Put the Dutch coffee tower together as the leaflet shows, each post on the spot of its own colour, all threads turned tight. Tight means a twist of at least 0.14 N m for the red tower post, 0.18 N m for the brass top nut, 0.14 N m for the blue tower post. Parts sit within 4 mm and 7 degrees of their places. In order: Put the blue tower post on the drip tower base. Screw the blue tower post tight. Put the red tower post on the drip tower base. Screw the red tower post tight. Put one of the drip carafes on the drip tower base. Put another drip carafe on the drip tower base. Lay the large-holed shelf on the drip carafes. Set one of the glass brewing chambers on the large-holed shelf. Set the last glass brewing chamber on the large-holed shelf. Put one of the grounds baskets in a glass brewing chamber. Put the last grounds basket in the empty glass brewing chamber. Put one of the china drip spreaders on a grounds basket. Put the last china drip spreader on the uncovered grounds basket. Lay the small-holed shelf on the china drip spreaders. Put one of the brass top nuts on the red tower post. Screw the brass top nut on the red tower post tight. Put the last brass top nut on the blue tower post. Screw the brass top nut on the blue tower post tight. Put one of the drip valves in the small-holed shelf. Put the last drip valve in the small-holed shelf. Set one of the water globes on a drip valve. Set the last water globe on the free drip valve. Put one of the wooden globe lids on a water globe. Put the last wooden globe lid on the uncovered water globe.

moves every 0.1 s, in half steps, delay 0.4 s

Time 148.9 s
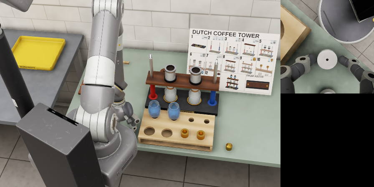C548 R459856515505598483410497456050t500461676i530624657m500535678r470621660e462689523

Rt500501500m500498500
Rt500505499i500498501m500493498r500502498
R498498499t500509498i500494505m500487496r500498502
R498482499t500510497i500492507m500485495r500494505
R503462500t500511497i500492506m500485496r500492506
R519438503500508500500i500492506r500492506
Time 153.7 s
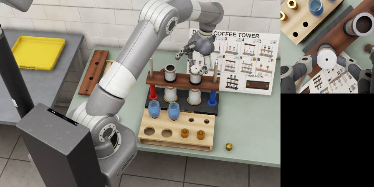C548 R544800561484598493444496583040t500466676i530598676m500530678r470604672e504683497

R476468504501506498500t500492500i500516490r500515489
R441482511502516494500i500516490m500507500r500514489
R408492517505526491500i500516489r500511491
R384500521505532488500i500512490r500508494
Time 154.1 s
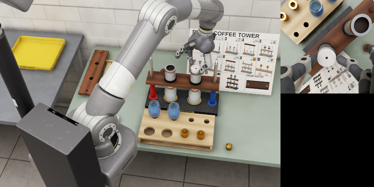C548 R544796561484598493444496583046t500463676i530598676m500533678r470604672e503682496

R376508524506534487500i500509493
R374520523506532487500r500503497
R374528520503532487500i500505496
R376538511503530487500i500503497r500501499
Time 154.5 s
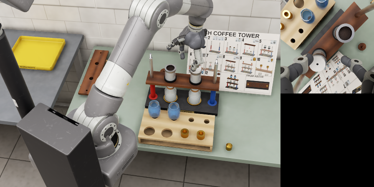C548 R532792564487599497454496589062t500456675i530615665m500542678r470619662e495673494

R381550500503528487500
R389558480500532487500
R396564463500534487500
R404568449500536490500
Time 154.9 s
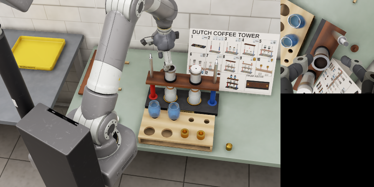C548 R504796569497600503478497598063t500456675i530623659m500542678r470624658e477666495

R412570440501538493500
R417574434499538494500
R417576434498540493500
R417576434498542493500
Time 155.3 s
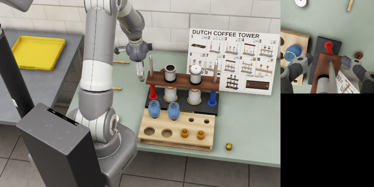C548 R479809565508600503502497600063t500456675i530624657m500542678r470625657e460665500

R423576436498540496500
R440572447498530496500
R458566463497522497500
R477556481
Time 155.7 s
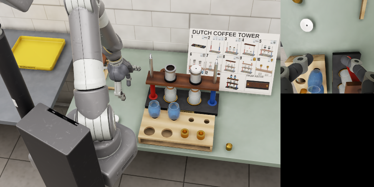C548 R461825551514599499531497595063t500456675i530624657m500542678r470625657e442669506

R494546495
R500524500502500501500
hold
hold
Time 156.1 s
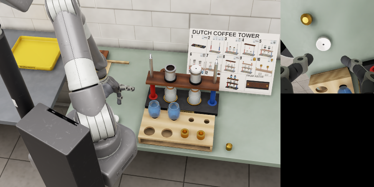C548 R447841540517598493553497585063t500456675i530624657m500542678r470625657e426680513

R501500498
R500504500t500504500m500496500
R500518500t500505500m500495500
R498534499
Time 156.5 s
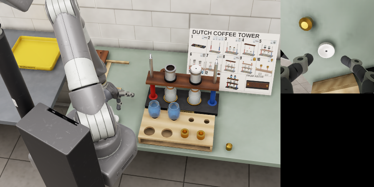C548 R446847539517598493554497584063t500456675i530624657m500542678r470625657e425684517

R500542497t500505500m500495500
R500538500t500505500m500495500
R500522500m500495500
R500508500t500505500m500495500
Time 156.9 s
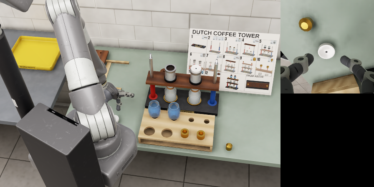C548 R446849539516598493554497584059t500458676i530624657m500540678r470625657e425686518

Rt500504500m500495500
Rt500504500m500495500
Rt500504500m500495500
R502502501t500501500m500498499
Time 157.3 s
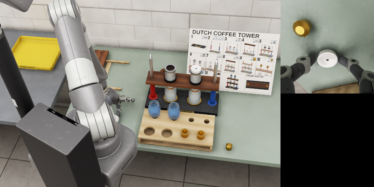C548 R446856539516598493554497584048t500463675i530624657m500534678r470625657e424692522

Rt500505499i500496503m500493498r500496504
Rt500509498i500493506m500488496r500493506
R502500501t500510498i500493506m500486496r500493506
R502482501t500511498i500492506r500492506
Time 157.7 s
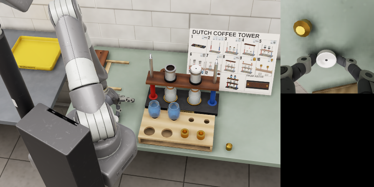C548 R446856538516598493554497584043t500464676i530624657m500530678r470625657e425692522

R503460500i500492506r500492506
R515430494501504498500i500492506r500492506
R533408488500510500500i500492505r500492505
R551398485500514500500i500492505r500492505
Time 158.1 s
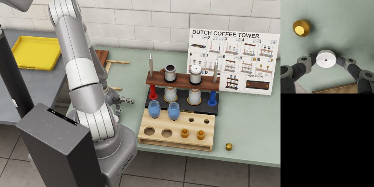C548 R446856539516598493554497584040t500465675i530618662m500529677r470618662e425692522

R565396484498518499500i500492505r500492505
R572398485497520500500i500492505r500492505
R577402489497520500500i500492504r500492504
R585406495498520499500
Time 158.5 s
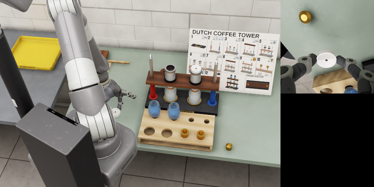C548 R451839537516599493558496581040t500465676i530608669m500529677r470609669e428680514

R590410502498520499500
R594416516498514499500i500497501r500497501
R595422532
R591432550498496499500
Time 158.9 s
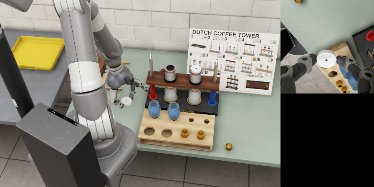C548 R467817534514599491570497572040t500465676i530599675m500529677r470599674e439664498

R587442564498486499500e523508516
R585456579498480499500e523518535
R585466586500476500500e530526543
R579474584500476500500
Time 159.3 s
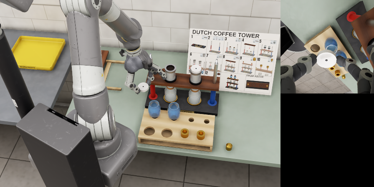C548 R487799539514599490575496566040t500465676i530595676m500529677r470596676e448657488

R568482575501478498500
R548496555501482498500
R528512531501490498500
R513526513
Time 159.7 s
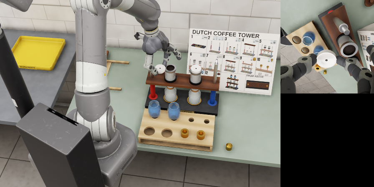C548 R506790556515599491563497577040t500465676i530595676m500529677r470596676e454660494

R502532504
R500522500
hold
hold
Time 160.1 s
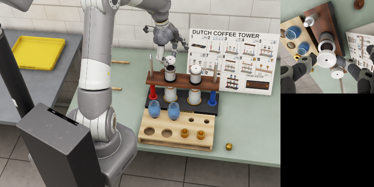C548 R515790567516598492555498584040t500465676i530595676m500529677r470596676e460666502

hold
R497510497
R495522496
R497524497
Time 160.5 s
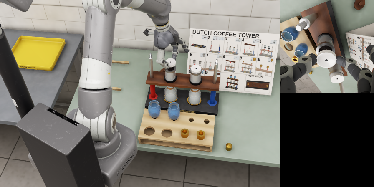C548 R515794567516598493555497584040t500465676i530595676m500529677r470596676e461668504

R500520500
R500516500
R500512500
R500506500
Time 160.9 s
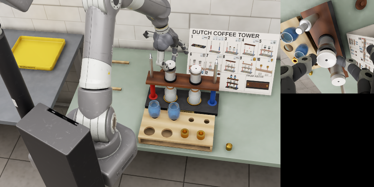C548 R515797566516598493555497584040t500465676i530595676m500529677r470596676e461669505

hold
R498502499500498500500
hold
Rt500507498m500490497r500499500
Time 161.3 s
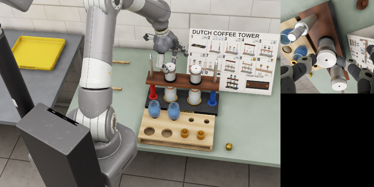C548 R515800566516598493555497584040t500465676i530595676m500529677r470596676e461670506

Rt500502499m500496499
Rt500499500m500501500r500501500
R500500500t500498500m500502500r500501500
R500496500500502500500t500497500m500503500
R502480501t500496500m500504500
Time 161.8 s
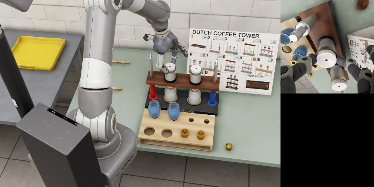C548 R515800566517598493554496584040t500465676i530595676m500529677r470595676e461670506

R500464500t500488500i500514493m500513500r500514492
R492456501t500481500i500520489m500521500r500519489
R477456502502504501500t500481500i500522486m500521500r500523486
R450460507500512503500i500515489r500517488
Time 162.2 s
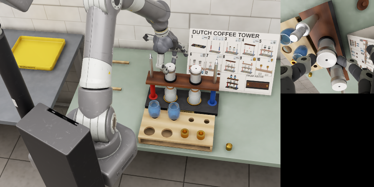C548 R515800566517598493555497584045t500463676i530595676m500532678r470596676e461670506

R423466511500520503500i500511491m500507500r500510492
R415472521500524503500i500507494r500505496
R423478530500524503500r500505496
R445486548502522504500i500503498
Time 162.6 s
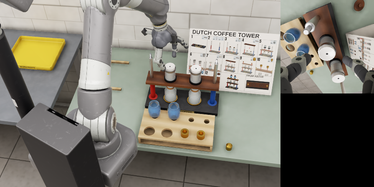C548 R512791567516599494556496583077t500448676i530613667m500549678r470613666e459666502

R464496556502520504500r500502498
R481510542502512501500
R491520521500506500500r500502498
R498514506
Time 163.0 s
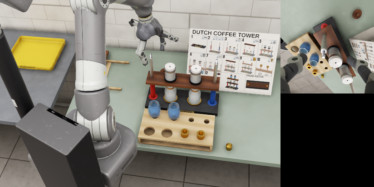C548 R495785571513599492569496572090t500442676i530623658m500556678r470623659e452664500

R499504502502500501500
R500500500r500503497
hold
hold
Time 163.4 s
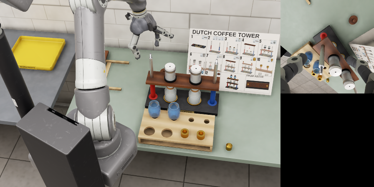C548 R490786580511599491576497565091t500442676i530625657m500556678r470622659e450669506

hold
Rt500498501i500498502m500502501r500502498
Rt500489503i500490508m500511502r500495504
Rt500481503i500479515m500520502r500482512
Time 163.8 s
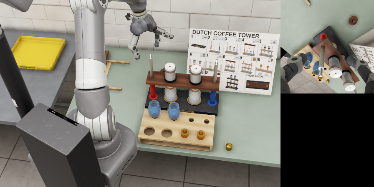C548 R490787580511599492576497564091t500442676i530625657m500556678r470622659e450669506

Rt500472501i500476516m500529500r500479514
Rt500474498i500474514m500520499r500477512
Rt500483497m500513498
Rm500507498
Rt500496499m500505499r500499500
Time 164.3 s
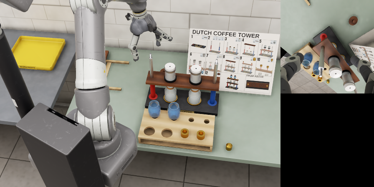C548 R490787580511599492576497564117t500429678i530612667m500570680r470609669e450669506

hold
R496498502t500508500i500491500m500491500r500491500
R489494507500504500500t500512500i500488500m500488500r500487500
R472502515502510501500i500488500m500489500
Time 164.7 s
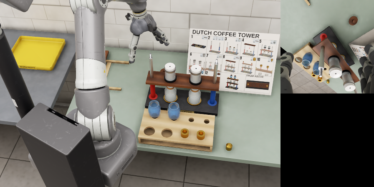C548 R490787580511599492576497564152t500409676i530591678m500589678r470591678e450669506

R450524526502516501500t500508499i500489500m500490500r500490499
R431546539503524503500t500507500i500489500m500489500r500490500
R416560547504528501500t500507500i500489500m500489500r500489500
R409564550504530501500t500507500i500489500m500489500r500489500
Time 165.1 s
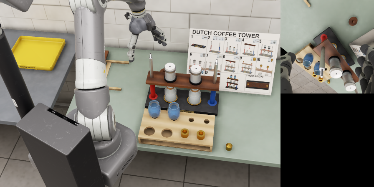C548 R488786581510599492578497563140t500417677i530581678m500580679r470581679e450669506

R407564550506532502500t500507499i500489500m500489500r500489500
R409566550506532502500t500507499i500490500m500490500r500489500
R409568550506530502500t500508500i500496500m500496500r500496500
R407566550506530502500t500509500i500497500m500496500r500496500
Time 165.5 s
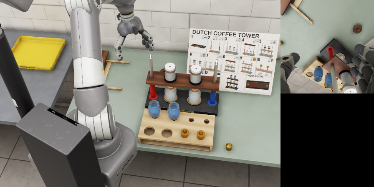C548 R472797590508599492588497547120t500424677i530568678m500568678r470569678e444676513

R407566550506530502500t500510500
R409566550507530501500t500501500i500498500
R411568551507530501500t500501500
R409568550507530501500i500499500
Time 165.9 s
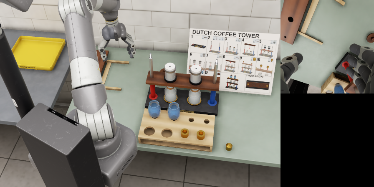C548 R452812601505600494597497524103t500432676i530558678m500559678r470559678e435689522

R412568549507530501500t500505500i500498500m500498500r500498500
R423562543507526501500t500504500i500499500m500500499r500499500
R444558529506518502500t500504500i500499500m500499500r500499500
R471550520504510501500t500507500i500497500m500497500r500497500
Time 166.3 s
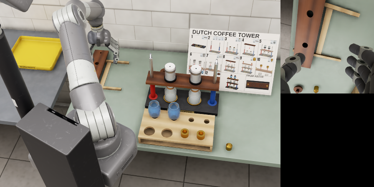C548 R431827613504600496600497501097t500437676i530557678m500557678r470557678e425706529

R492544509t500501500i500501500m500501500r500501500
R500530503i500501500m500501500r500501500
R503512500
R502500501502502501500
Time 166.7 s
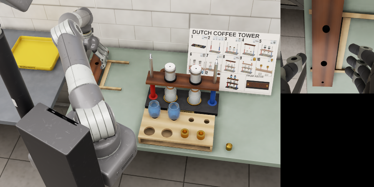C548 R416840620503600498599497483092t500440676i530556678m500556678r470556678e418725533

hold
hold
R501518498t500504500i500495500m500495500r500495500
R501538498
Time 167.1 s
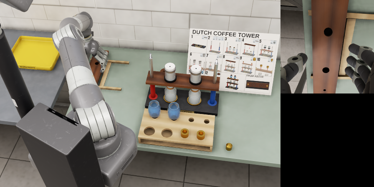C548 R415846621503600499598497483091t500442676i530556678m500556678r470556678e418731534

R501546498m500495500
R500540500t500504500i500495500m500495500r500495500
R500524500t500504500i500495500m500495500r500495500
Rt500504500i500495500m500495500r500495500
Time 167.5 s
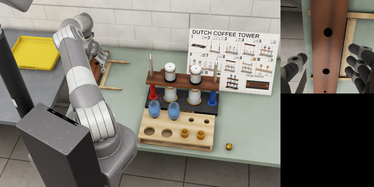C548 R415848621503600499598497482088t500442676i530554678m500554678r470555678e418732534

R500500500t500504500i500495500m500495500r500495500
Rt500499500i500495500m500499500r500495500
Rt500504500i500498500m500498500r500498500
Rt500514498i500494499m500494499r500494499
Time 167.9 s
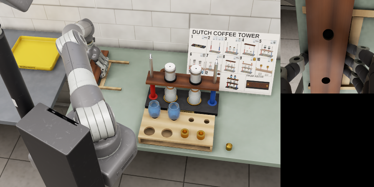C548 R415856621503600499598497482079t500447676i530549678m500549678r470549678e419739535

Rt500524496i500490498m500489498r500490498
Rt500526495i500488498m500488498r500488498
R500496500t500526495i500486498m500486498r500486498
R500478500
R503456500t500525496
R511440499500494500500
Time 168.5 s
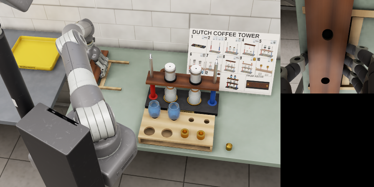C548 R415856621503600499598497482074t500449676i530546678m500547678r470547678e419739535

R525432498500484500500
R556424495500466500500e516424493
R584420492500450500500
R600420492500444500500
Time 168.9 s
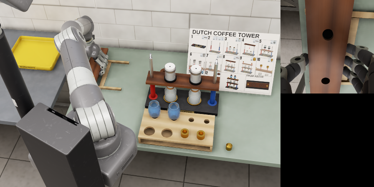C548 R416850621503600500598497482074t500449676i530546678m500546678r470547678e419735535

R604422493498440499500
R604424490497440500500
R603424489497442500500
R605424486498442499500
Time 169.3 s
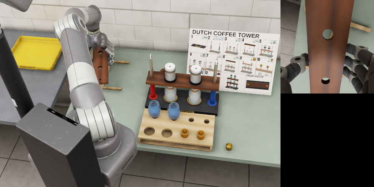C548 R430833620503600501599497512074t500449676i530546678m500546678r470547678e423718533

R605426483500444500500
R604430478500450500500
R607432472498454499500
R606434463498460499500
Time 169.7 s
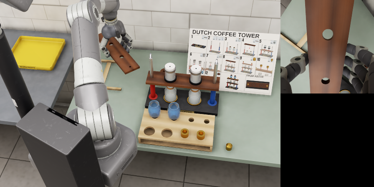C548 R453816618502600502584497555074t500449676i530546678m500546678r470547678e437703531

R603436458499468502500
R602438452499474502500
R603440448498478499500
R600442445498480499500
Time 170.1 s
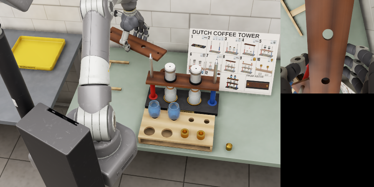C548 R476801612502600503557497582074t500449676i530546678m500546678r470547678e452691525

R600442445500482500500
R601442444500482500500
R600444445498484499500
R593448447497484500500
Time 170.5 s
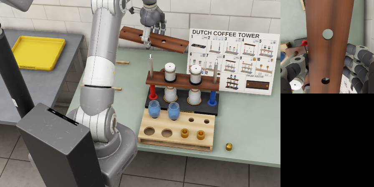C548 R499788601501600503539497592074t500449676i530546678m500546678r470547678e464680516

R584456453497486500500
R562476466500490500500
R538496479500494500500
R516518490
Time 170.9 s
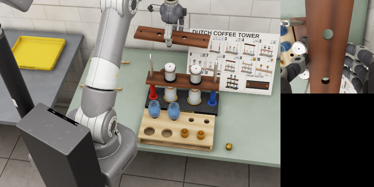C548 R521776589501600503526497596074t500449676i530546678m500546678r470547678e474674507

R505530497498500499500
R500522500
hold
hold
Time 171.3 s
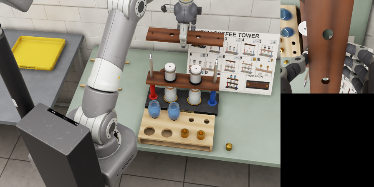C548 R533772582500600503519497598074t500449676i530546678m500546678r470547678e480672502

hold
R497500485
R493500468
R489500444501500498500
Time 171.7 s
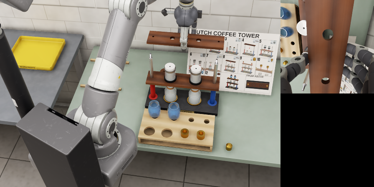C548 R533776582500600502520498598074t500449676i530546678m500546678r470547678e481673503

R486500429
R487502434
R490506450
R496514471
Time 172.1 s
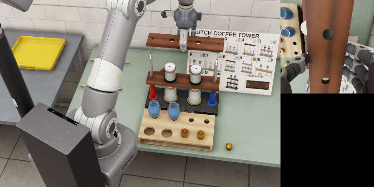C548 R532776577501600503519497598074t500449676i530546678m500546678r470547678e480671501

R499518486
R498514496
hold
R500498500
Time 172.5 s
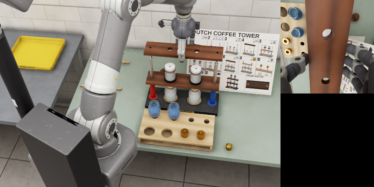C548 R530778565501600503519496598074t500449676i530546678m500546678r470547678e477663492

hold
hold
hold
R500508500
R500518500502498501500
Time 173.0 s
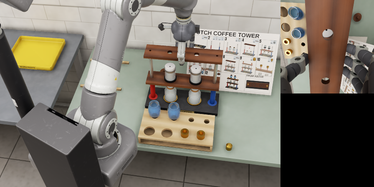C548 R529780564501600503520497598074t500449676i530546678m500546678r470547678e477663492

R500514500
hold
hold
R500510500
R500522500
